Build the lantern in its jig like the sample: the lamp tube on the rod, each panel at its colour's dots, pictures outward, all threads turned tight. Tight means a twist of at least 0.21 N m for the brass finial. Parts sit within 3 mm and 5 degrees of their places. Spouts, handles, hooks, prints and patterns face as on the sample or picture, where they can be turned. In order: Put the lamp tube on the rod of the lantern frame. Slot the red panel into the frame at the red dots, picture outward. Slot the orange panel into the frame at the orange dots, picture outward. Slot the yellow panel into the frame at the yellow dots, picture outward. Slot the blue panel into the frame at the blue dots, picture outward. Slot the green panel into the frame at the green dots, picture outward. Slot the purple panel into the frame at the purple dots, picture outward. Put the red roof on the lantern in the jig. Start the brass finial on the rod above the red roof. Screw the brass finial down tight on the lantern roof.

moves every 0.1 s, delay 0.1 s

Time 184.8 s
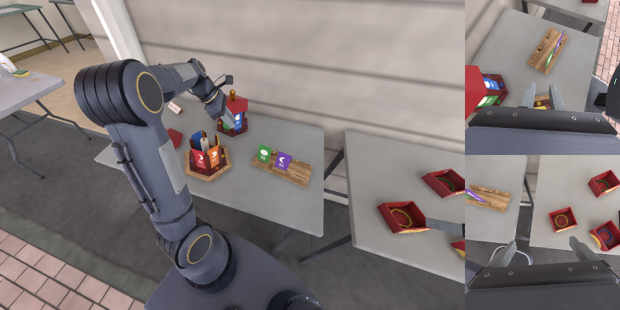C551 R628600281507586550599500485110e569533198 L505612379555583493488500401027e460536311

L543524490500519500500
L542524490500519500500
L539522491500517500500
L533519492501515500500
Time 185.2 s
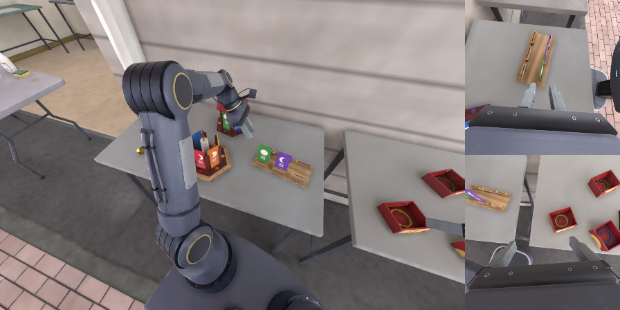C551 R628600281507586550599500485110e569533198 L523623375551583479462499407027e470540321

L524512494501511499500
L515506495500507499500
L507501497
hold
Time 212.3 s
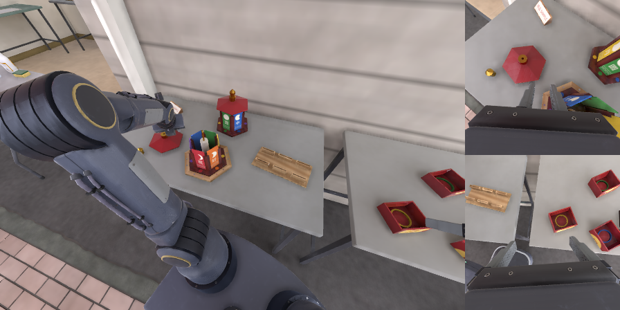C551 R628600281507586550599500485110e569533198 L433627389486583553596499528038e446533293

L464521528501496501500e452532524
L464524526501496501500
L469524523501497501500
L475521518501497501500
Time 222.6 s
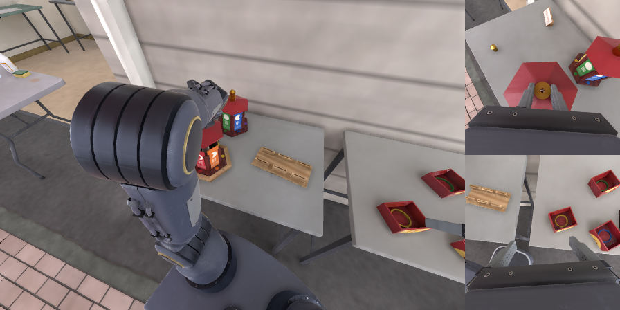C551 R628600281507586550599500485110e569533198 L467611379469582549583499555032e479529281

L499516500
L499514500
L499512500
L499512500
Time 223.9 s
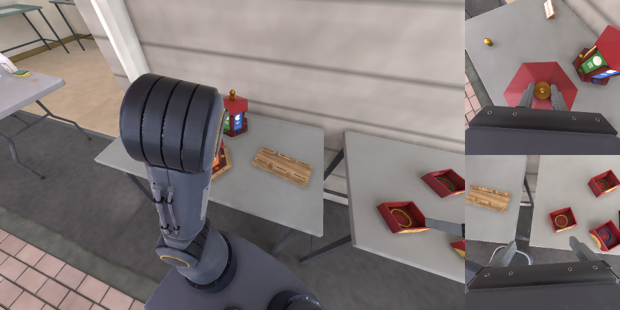C551 R628600281507586550599500485110e569533198 L467622379468582548583499555032e485530286

hold
hold
hold
hold
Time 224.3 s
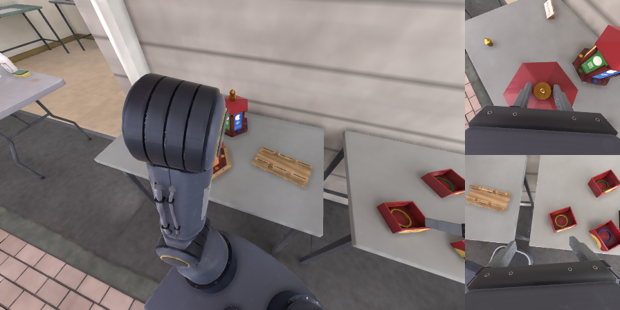C551 R628600281507586550599500485110e569533198 L467622379468582548583500555049e485530286

hold
hold
L503486493
L504474489499499499500e484496478
L494468490498495498500e478496483
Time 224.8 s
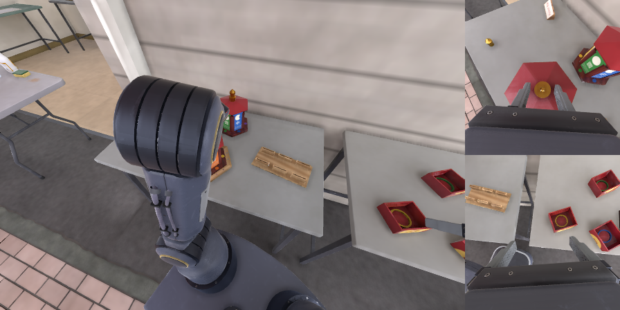C551 R628600281507586550599500485110e569533198 L468619378468582548583500555049e484530284

L477472497495489497500e478498496
L459483503494485495500e478499511
L448495507493484494505e475500522
L443505508493483494500e470502529
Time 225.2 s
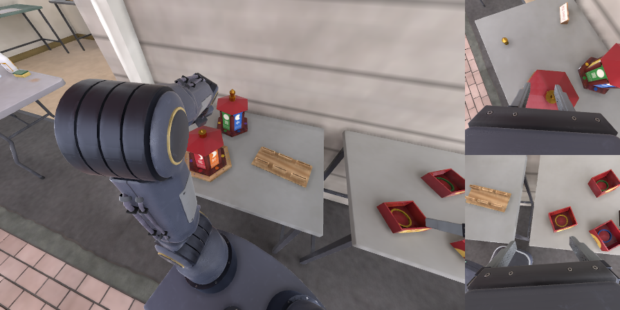C551 R628600281507586550599500485110e569533198 L454609378467588535571499570049e472528285

L445510507494483494500e464505530
L453510506496486494500e464507524
L462508504497488495500e482506520
L469508504497490496500e503504521
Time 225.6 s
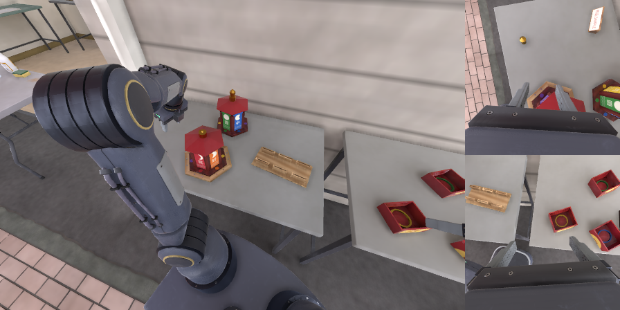C551 R629600281507586550599500485110e570533198 L434613380469593521555499584054e460531295

L468510504497489495500e512505527
L465513505497489495500e513508532
L462515505497488494500e515513538
L459517505497486493500e510518544
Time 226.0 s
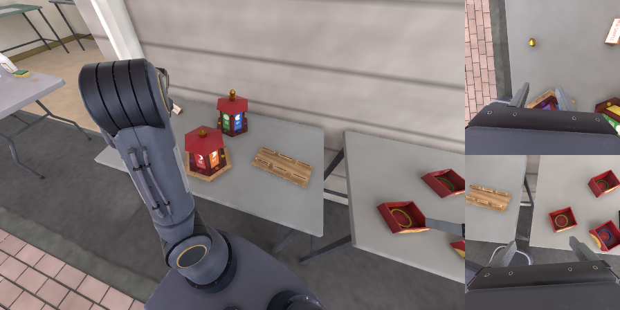C551 R628600281507586550599500485110e569533198 L420619382473596512541500591054e465534309

L456520506497485493500
L453524506498484492500
L453528506498484491500
L454531506499483491500
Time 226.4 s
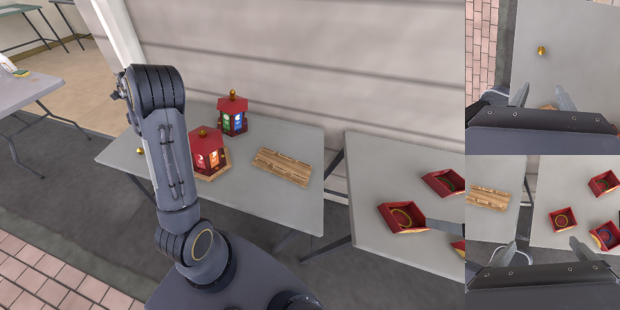C551 R629600281507586550599500485110e569533198 L402629385483599503519500598054e461546328

L456534506499483491500
L461536505500483491500
L468536503500485492500
L478530502501488494500
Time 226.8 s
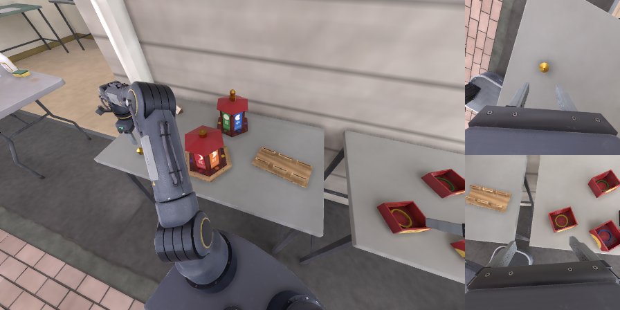C551 R629600281507586550599500485110e569533198 L387642388495600500498500600054e450559340

L487522501501491496500
L494513500501495498500
hold
L499499499
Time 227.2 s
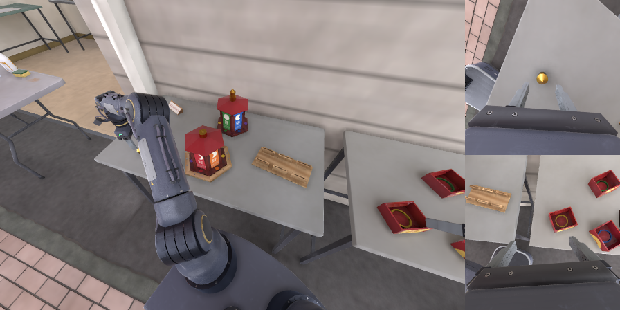C551 R629600281507586550599500485110e570533198 L382651389500600500487500599054e442569344

hold
hold
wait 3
L501498498
hold
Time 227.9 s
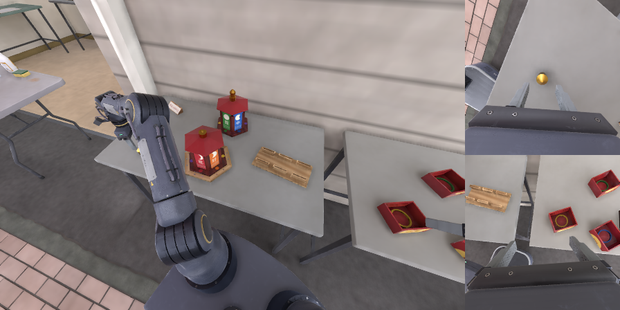C551 R629600281507586550599500485110e569533198 L382650389500600500488500599054e442569344

hold
hold
L499511498500499500500
L499523498
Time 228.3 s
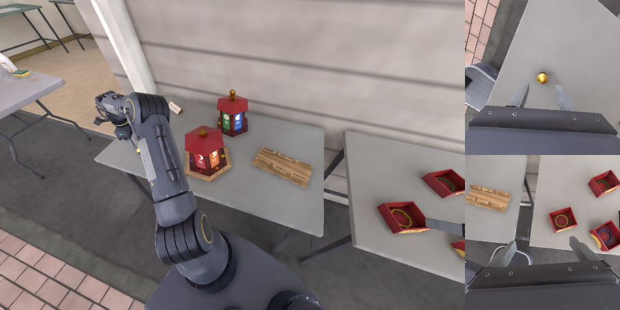C551 R629600281507586550599500485110e569533198 L382650389500600500487500599054e442569344

L499530498
L500527499500500500489
L501521499
L500514499
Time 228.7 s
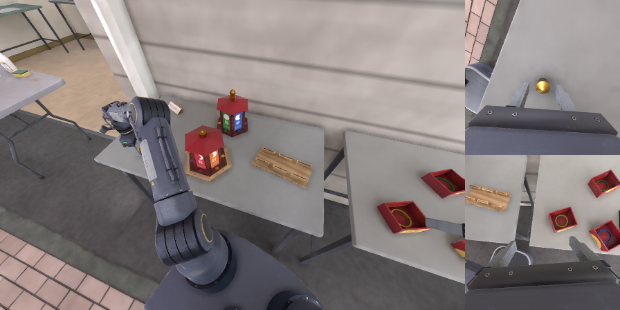C551 R629600281507586550599500485110e569533198 L382662388500600500487500599054e441573346

L500506499
hold
L501499499
L500499499501500500469
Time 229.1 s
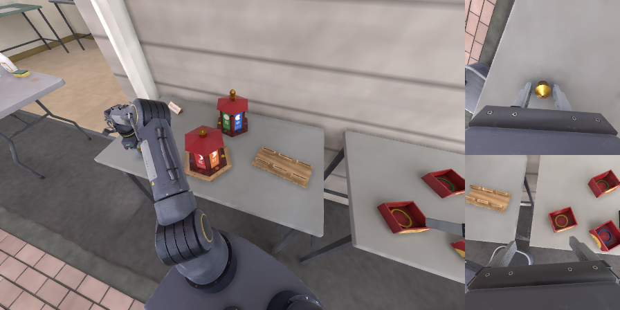C551 R629600281507586550599500485110e569533198 L382665388500600500487500599043e441575347

L500499499
hold
hold
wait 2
L501482499500497500500
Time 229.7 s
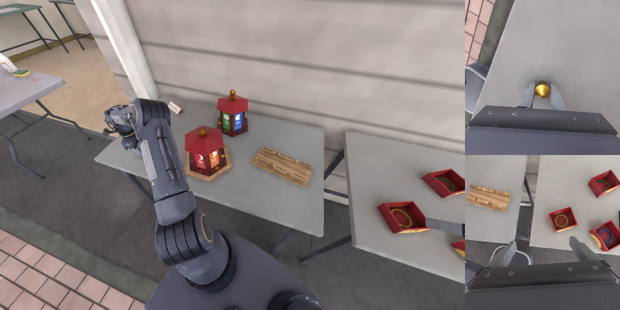C551 R629600281507586550599500485110e569533198 L382665388500600501487499599029e441575347

L502465499500493500500
L507451498500488500500e513478492
L513447496500485500500
L521446496500483500500
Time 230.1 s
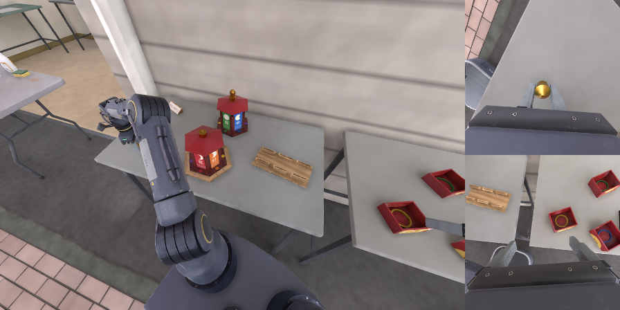C551 R629600281507586550599500485110e570533198 L384651388500600501474499597029e446566344

L527449495500483500500
L534456494499483500500
L540459494499483500500
L545463493500483500500
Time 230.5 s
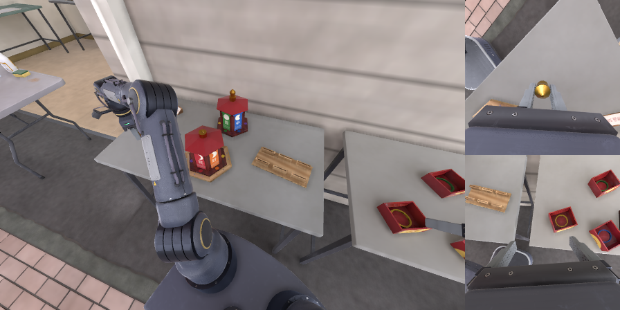C551 R629600281507586550599500485110e569533198 L396631387500600500451499587029e456553336

L548467492500483499500
L549474492500483499500e528478475
L550477492500483500500e529480475
L553480492500483500500
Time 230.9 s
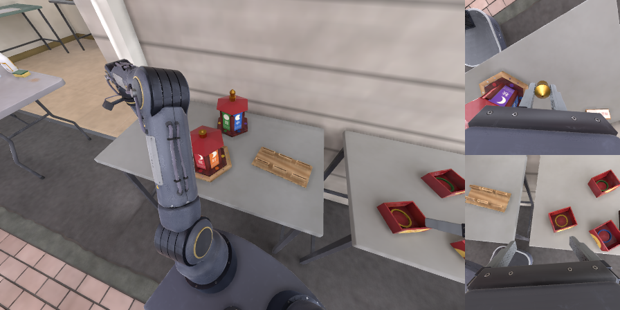C551 R629600281507586550599500485110e569533198 L414619384500600501434500575029e465545327

L554482492500483500500
L554487492499483500500
L556489492499483499500
L556493492500484499500
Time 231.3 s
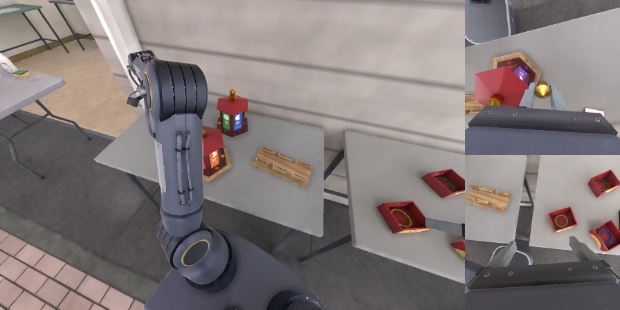C551 R629600281507586550599500485110e569533198 L439612381500600500415500553029e480537314

L556495491500484500500
L550499492500485500500
L542502494500487500500
L531504495500490499500
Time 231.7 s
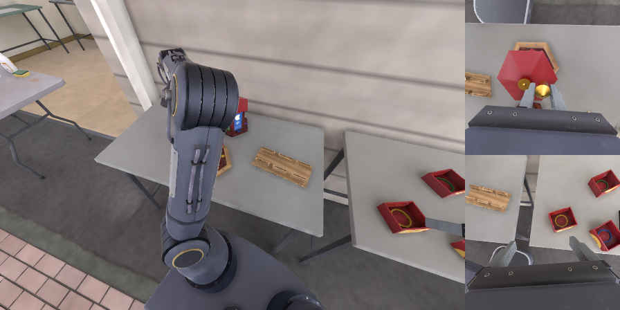C551 R628600281507586550599500485110e569533198 L459610379500600500406500535029e490536308

L519504496500494499500
L508503498500497500500
L502501499500499500500
hold
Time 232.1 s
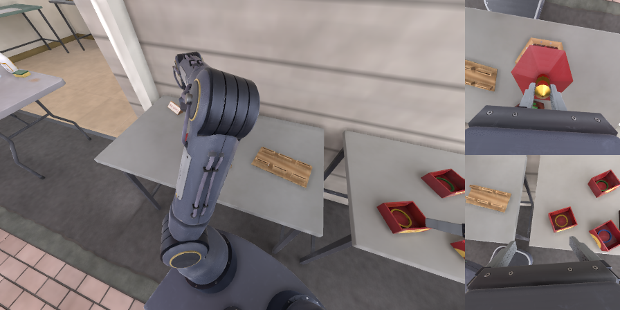C551 R628600281507586550599500485110e569533198 L468612378500600500403500525029e496537306

hold
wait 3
L499500500
hold
hold
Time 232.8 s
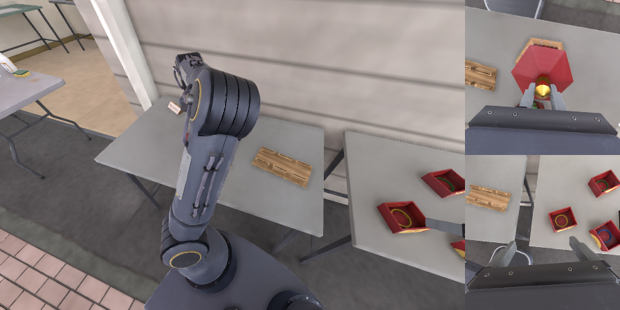C551 R628600281507586550599500485110e569533198 L468612378500600500403500525029e496537306

hold
L499504500
L499507501500499500500
L499508500
L499506499
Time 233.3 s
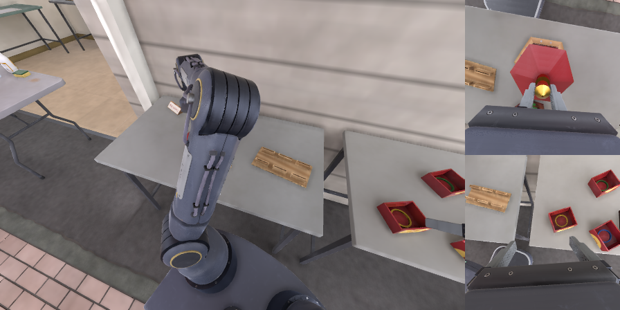C551 R628600281507586550599500485110e569533198 L468614378500600500403500525029e496538307

L499505499
L499504500
hold
hold
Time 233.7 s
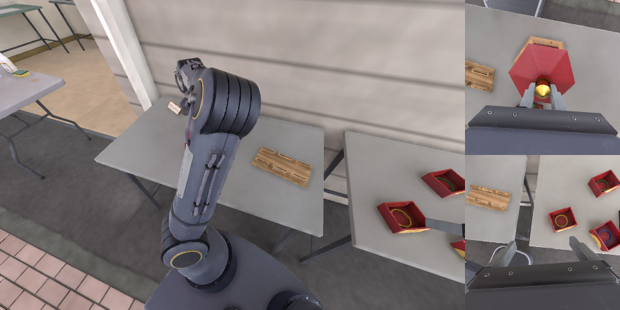C551 R628600281507586550599500485110e569533198 L468616378500600500403500524029e496538308

hold
hold
L499502500501523500500
L499502500501547500500
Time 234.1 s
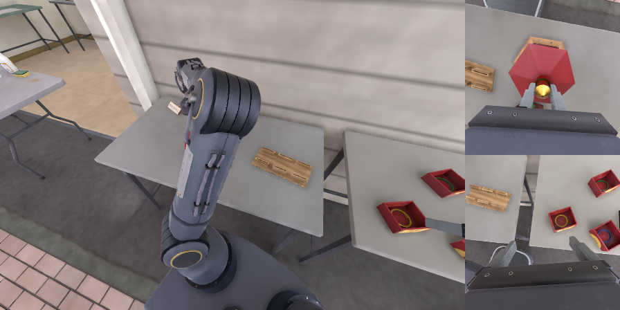C551 R628600281507586550599500485110e569533198 L468616378500600500403500524029e496538308

L499502500500558500500
L499502500500558500500
L499502500501558500500
L499502500501559500500
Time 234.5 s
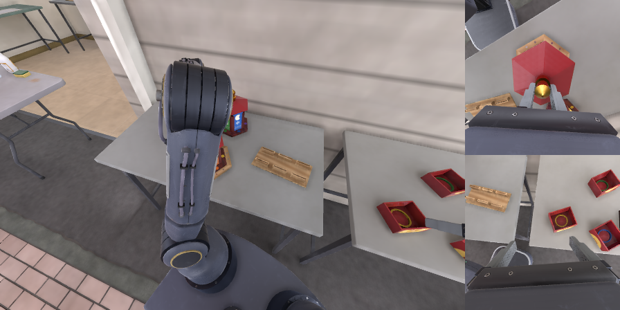C551 R628600281507586550599500485110e569533199 L468616378500600500444500583029e485534306

L499502500500558500500
L499502500500558500500
L499502500501558500500
L499502500501559500500
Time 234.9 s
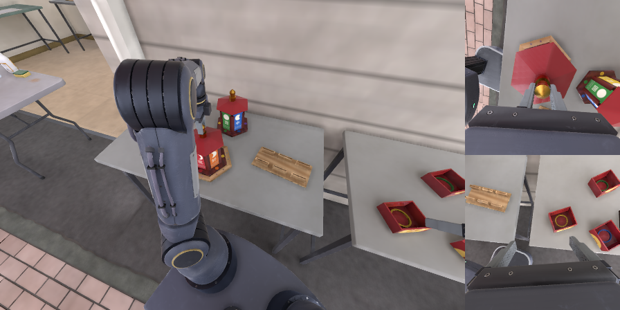C551 R628600281507586550599500485110e569533199 L468616378500600500524500597029e472532304

L499502500500559500500
L499502500501558500500e489501500
L499502500501558500500
L499502501500558501500
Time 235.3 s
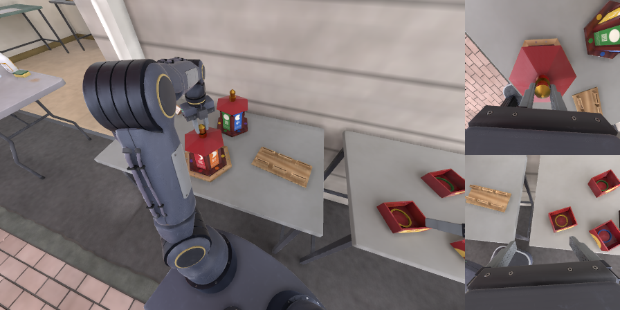C551 R628600281507586550599500485110e569533199 L468616378501600500588499547029e465532304

L499502501501558500500
L499502501501558500500
L499502501501558501500
L499502501501559501500
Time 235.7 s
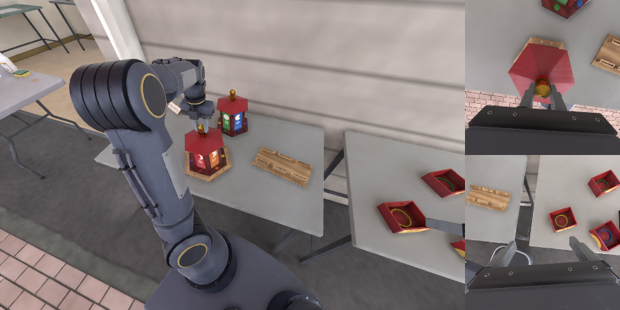C551 R628600281507586550599500485110e569533199 L468616378501600500594499467029e461533304

L499502501501560501500
L499502501501558501500
L499502501501558501500
L499502501501559501500
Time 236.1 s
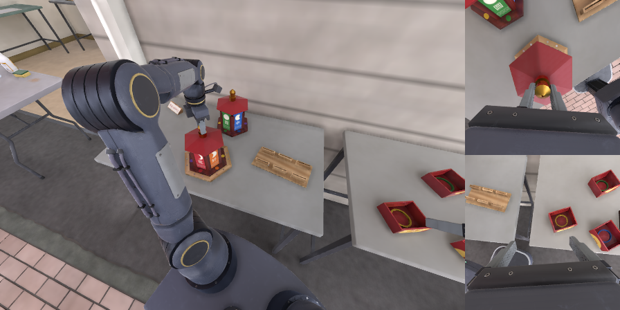C551 R628600281507586550599500485110e569533198 L468616378501600500539500408029e458533304

L499502501501559501500
L499502501501558501500
L499502501501558500500
L499502501501559500500
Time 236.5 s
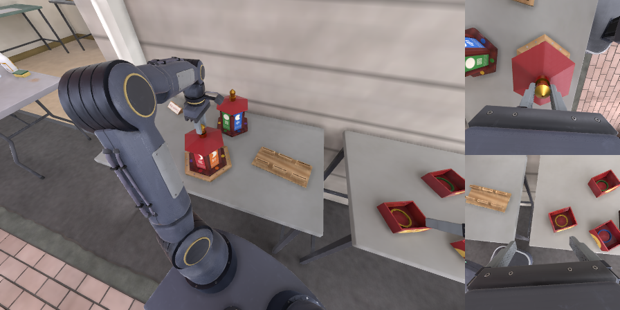C551 R628600281507586550599500485110e569533198 L468616378501600500458500409029e456534305

L499502501501558500500
L499502500501555500500
L499502500501535500500
L499502500
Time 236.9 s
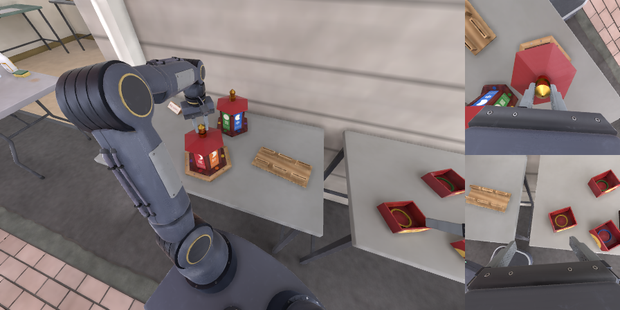C551 R628600281507586550599500485110e569533198 L468616378500600500405500470029e455534305

hold
hold
L499502500501500500510
hold
hold
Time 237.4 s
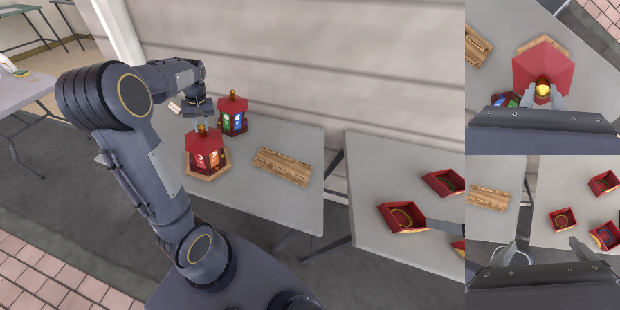C551 R628600281507586550599500485110e569533198 L468616378500600500402500481030e454534305

hold
L499499499501488500500e504498499
L500499499500466500500
L500499499500449499500
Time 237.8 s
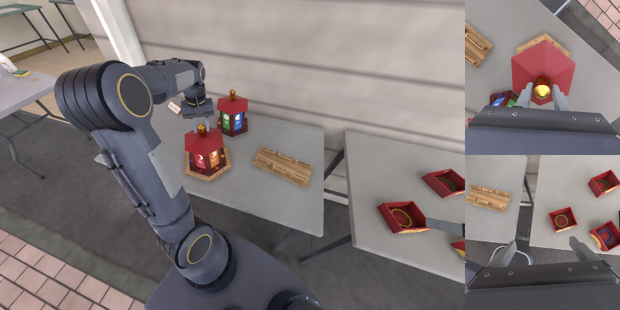C551 R629600281507586550599500485110e569533198 L468617378500600501403500475039e455534304

L499500499500442499500
L499499499500443500500
L500499499500443500500
L500499499500443500500
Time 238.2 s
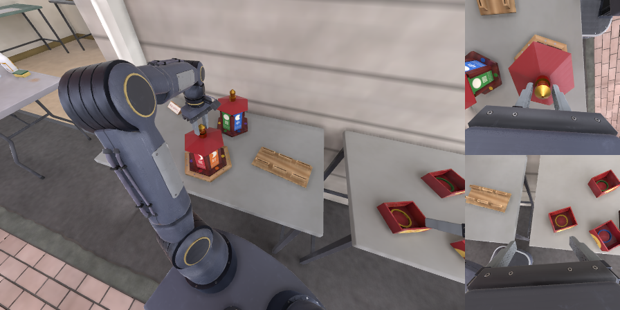C551 R629600281507586550599500485110e569533198 L468617378500600500448501414039e457534304

L500499499500441500500
L499499499500442500500
L500499499501443499500
L500500499500443499500e508499499
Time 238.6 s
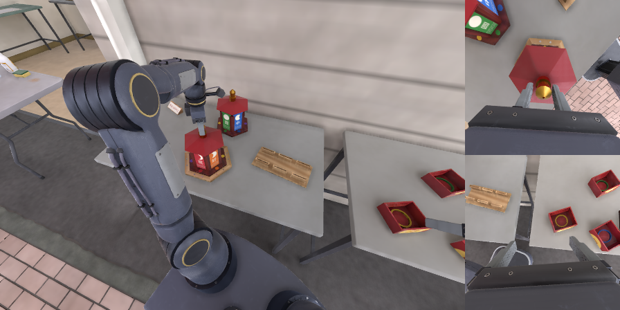C551 R628600281507586550599500485110e569533198 L468617378500600500538500408039e458533304

L500500499500442499500
L500499499500443500500
L499499499500442500500
L499499499500443500500
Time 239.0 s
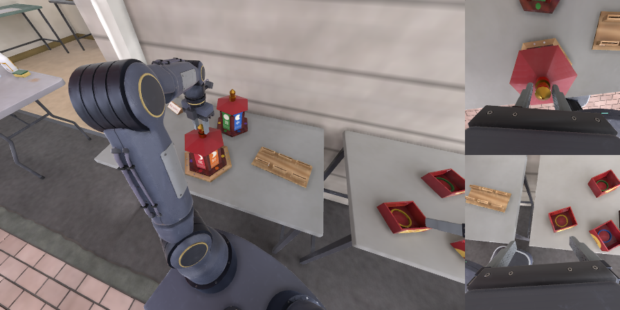C551 R628600281507586550599500485110e569533198 L468617378500600501594500467039e461533304

L499499499500443499500e511499500
L500500499500443499500
L500500499500441500500
L500499499500441500500
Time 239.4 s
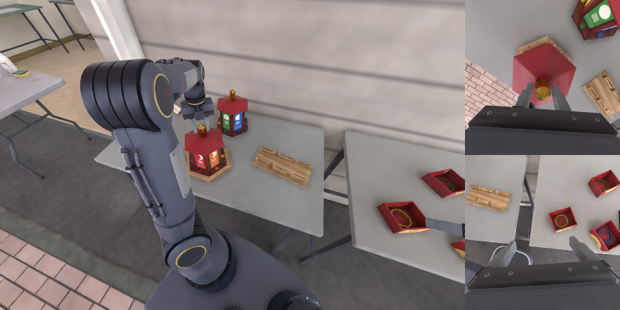C551 R628600281507586550599500485110e569533198 L468617378501600501593499537039e465532304

L499499499500442499500
L499499499500443499500e520500500
L499500499500443500500
L500499499500442500500
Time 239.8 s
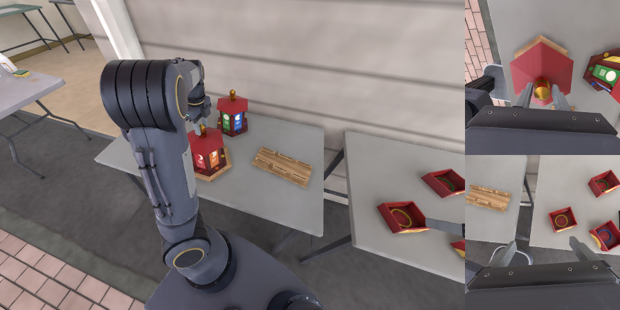C551 R629600281507586550599500485110e569533198 L468617378501600501523499597039e475532304

L500499499500442500500
L500499499500442500500
L500500499500442500500
L499500498500444499500
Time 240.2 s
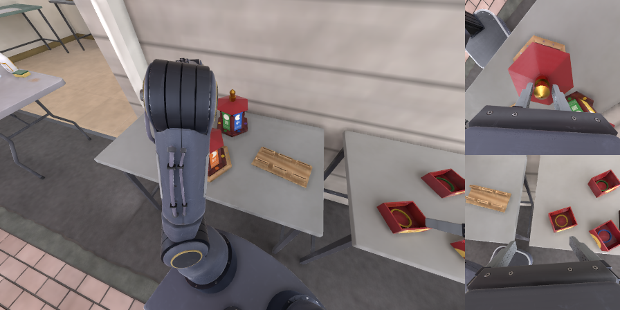C551 R628600281507586550599500485110e569533198 L468617378500600500443500582039e486535306

L499500498500446499500
L499499499500458500461
L500499500500476500500
L499500500500491500500
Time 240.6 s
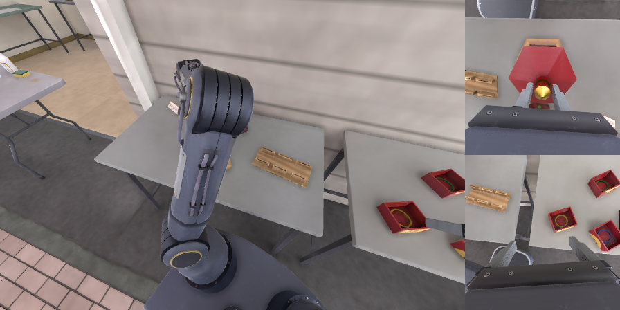C551 R628600281507586550599500485110e569533198 L468617378501600501404500528039e496538307

hold
hold
L499500499500500500500
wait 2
L499500499500523500500
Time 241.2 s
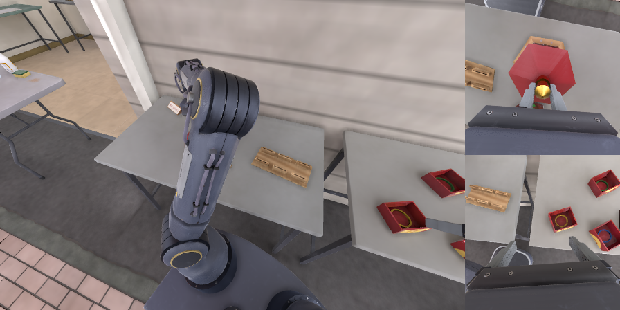C551 R628600281507586550599500485110e569533198 L468617378501600501403501524029e496538308

L499500499500547500500
L499500499500557500500
L498500499500558501500
L498500499501557501500
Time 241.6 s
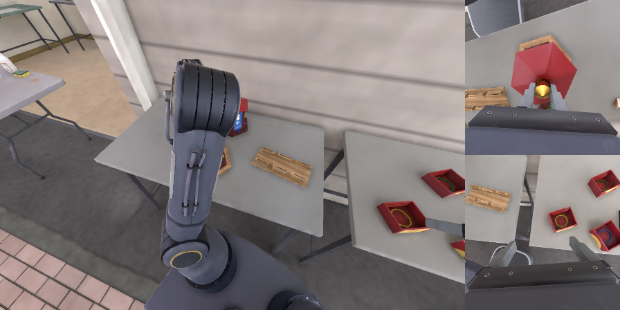C551 R628600281507586550599500485110e569533198 L468617378501600500436500577029e484534305

L498500499501558500500
L498500500501558500500
L498500500501557500500
L498500500501557500500
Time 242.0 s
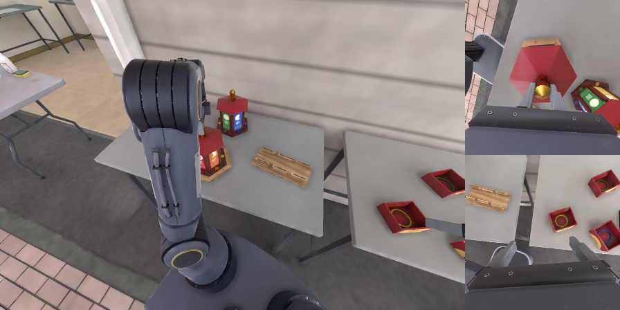C551 R628600281507586550599500485110e569533198 L468617378501600500505500600029e474532304

L498500501501558500500
L498500501501557500500
L498500501501557500500
L499500501501557500500
